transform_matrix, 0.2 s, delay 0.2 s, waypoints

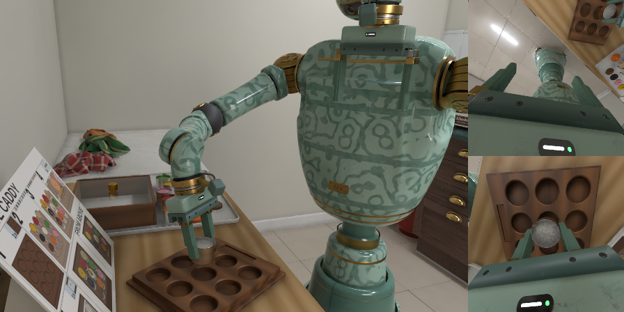R 548 -83 903, -5 23 -97, 97 25 1, 49. L 357 151 1222, -1 -1 -100, 0 -100 1, 110. Base. Camera 988 446 1296, -68 -68 -27, -71 70 2
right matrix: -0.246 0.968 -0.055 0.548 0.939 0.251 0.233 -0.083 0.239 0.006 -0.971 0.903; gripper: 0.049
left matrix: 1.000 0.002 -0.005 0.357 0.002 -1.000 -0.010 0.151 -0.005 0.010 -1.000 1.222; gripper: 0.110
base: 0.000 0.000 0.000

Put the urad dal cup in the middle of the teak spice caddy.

right matrix: -0.244 0.968 -0.055 0.550 0.940 0.250 0.233 -0.077 0.240 0.005 -0.971 0.878; gripper: 0.039
left matrix: 1.000 0.003 -0.001 0.357 0.003 -1.000 0.000 0.151 -0.001 0.000 -1.000 1.222
